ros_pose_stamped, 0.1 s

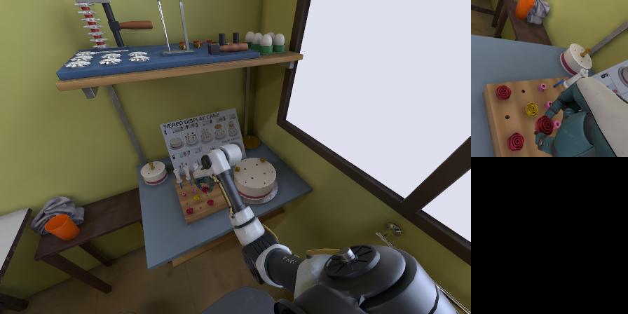R 527 -186 130, 0 0 -100, 77 64 0, 13, tips 15 27 124, 15 64 126, 7 45 63, -10 41 57, -21 41 51. Base. Head -32 40. Camera 64 -47 699, 65 -40 -65, -53 -85 0
pose: {position: {x: 0.5272, y: -0.1864, z: 0.1301}, orientation: {x: -0.427, y: -0.904, z: 0.001, w: 0.001}}
gripper: {position: 0.0128}
thumb: {thumb_x: 0.0151, thumb_y: 0.0267, thumb_z: 0.1241}
index: {index_x: 0.0150, index_y: 0.0644, index_z: 0.1256}
middle: {middle_x: 0.0068, middle_y: 0.0448, middle_z: 0.0633}
ring: {ring_x: -0.0100, ring_y: 0.0414, ring_z: 0.0570}
little: {little_x: -0.0214, little_y: 0.0415, little_z: 0.0514}
base: {forward: 0.0000, left: 0.0000, turn_left: 0.000}
head: {pan: -0.558, tilt: 0.700}

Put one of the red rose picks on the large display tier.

pose: {position: {x: 0.5567, y: -0.2441, z: 0.1397}, orientation: {x: -0.494, y: -0.869, z: 0.000, w: 0.001}}
gripper: {position: 0.0000}
thumb: {thumb_x: 0.0160, thumb_y: 0.0393, thumb_z: 0.1207}
index: {index_x: 0.0174, index_y: 0.0511, index_z: 0.1212}
middle: {middle_x: 0.0068, middle_y: 0.0447, middle_z: 0.0631}
ring: {ring_x: -0.0101, ring_y: 0.0415, ring_z: 0.0569}
little: {little_x: -0.0210, little_y: 0.0416, little_z: 0.0512}
base: {forward: 0.0001, left: -0.0001, turn_left: 0.000}
